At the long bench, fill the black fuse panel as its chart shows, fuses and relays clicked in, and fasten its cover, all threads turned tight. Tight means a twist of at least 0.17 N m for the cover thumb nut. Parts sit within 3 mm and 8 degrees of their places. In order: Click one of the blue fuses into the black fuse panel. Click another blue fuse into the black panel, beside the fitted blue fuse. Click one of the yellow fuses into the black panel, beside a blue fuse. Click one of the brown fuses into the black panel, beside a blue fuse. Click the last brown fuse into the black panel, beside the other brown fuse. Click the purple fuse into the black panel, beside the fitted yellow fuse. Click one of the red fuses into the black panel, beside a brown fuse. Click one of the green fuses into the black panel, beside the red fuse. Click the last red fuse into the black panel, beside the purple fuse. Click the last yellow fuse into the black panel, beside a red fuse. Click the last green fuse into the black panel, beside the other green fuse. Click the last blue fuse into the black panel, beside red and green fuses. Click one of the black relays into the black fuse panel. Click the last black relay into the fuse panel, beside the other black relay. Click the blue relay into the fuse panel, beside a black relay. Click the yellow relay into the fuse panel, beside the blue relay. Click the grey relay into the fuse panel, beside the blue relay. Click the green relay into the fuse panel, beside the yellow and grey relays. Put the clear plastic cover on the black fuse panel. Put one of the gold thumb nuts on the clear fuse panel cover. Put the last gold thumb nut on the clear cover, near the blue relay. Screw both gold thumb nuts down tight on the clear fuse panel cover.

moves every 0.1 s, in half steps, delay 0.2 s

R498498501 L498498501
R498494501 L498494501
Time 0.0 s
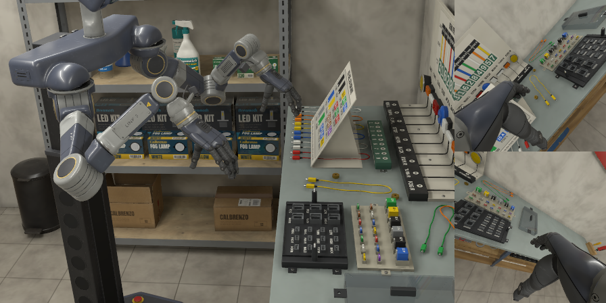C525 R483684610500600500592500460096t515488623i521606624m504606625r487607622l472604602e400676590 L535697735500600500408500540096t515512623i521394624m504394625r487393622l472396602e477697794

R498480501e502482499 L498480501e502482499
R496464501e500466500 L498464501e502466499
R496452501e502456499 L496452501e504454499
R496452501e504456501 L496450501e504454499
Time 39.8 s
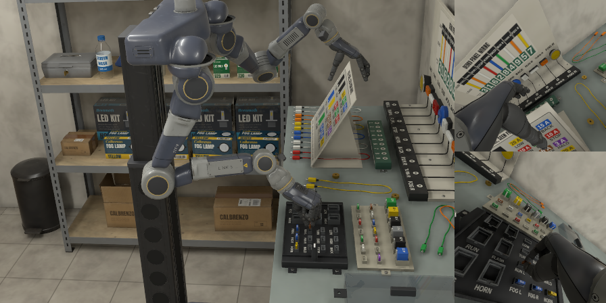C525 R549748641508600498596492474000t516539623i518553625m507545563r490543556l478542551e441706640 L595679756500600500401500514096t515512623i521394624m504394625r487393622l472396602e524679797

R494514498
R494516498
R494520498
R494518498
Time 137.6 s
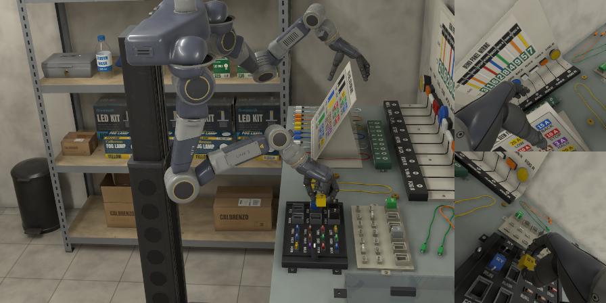C525 R557736656506600499599494487026t515526624i524566625m506567625r490542556l478542551e457711641 L595679756500600500401500514096t515512623i521394624m504394625r487393622l472396602e524679797

R498526498
R498512498
hold
hold
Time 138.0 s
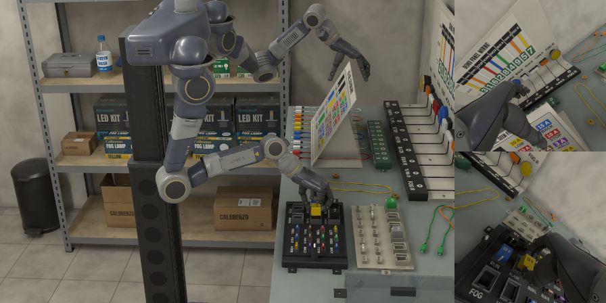C525 R555743656505600499599495488026t515526624i524566625m506567625r490542556l478542551e451709639 L595679756499600500401499514096t515512623i521394624m504394625r487393622l472396602e524679797

hold
hold
R498502500t505531488i497484495m500486494r500501500
R498506500t505533487i497483494m500485494
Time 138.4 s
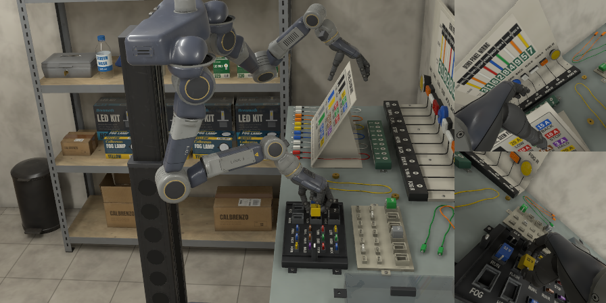C525 R554743656505600499599495487026t515526624i524566625m506567625r490542556l478542551e451709639 L595679756500600500401500514096t515512623i521394624m504394625r487393622l472396602e524679797

R496512500t505534487i497482494m499484494
R496518498500502500500i497481494
R496520498
R494522498500502500500
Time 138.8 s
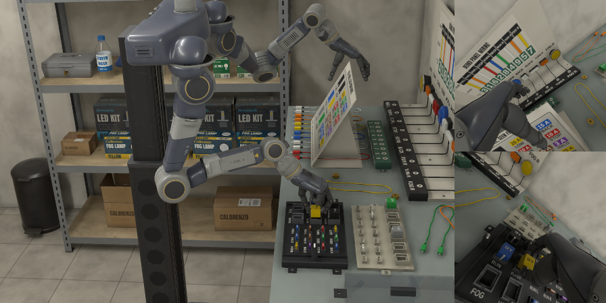C525 R555745656505600499599495487025t516527624i524566625m506567625r490543556l478542550e451709639 L595679756500600500401500514096t515512623i521394624m504394625r487393622l472396602e524679797

R492524496
R492526496500504502500
hold
hold
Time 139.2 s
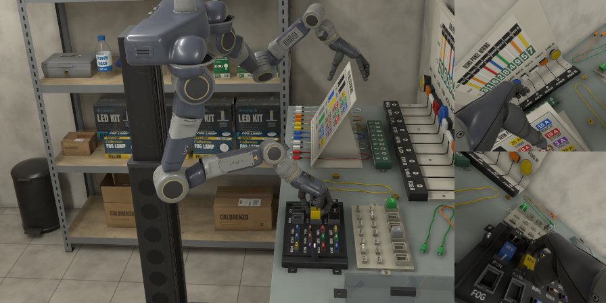C525 R555746656507600500599493486025t516527624i523566625m505566625r490543556l478542550e450709639 L594679757500600500401500514096t515512623i521394624m504394625r487393622l472396602e524679797

hold
R496510496500500502500t503526491i499486496m500489496
R498504498500500500500t501509498i500495499m500496499
R498498498t500499500i500501500m500501500
R498492498t500498500i499502500m500502500
R500482498t500497500i499503500m500503500
R504470496t500497500i500504500m500504500
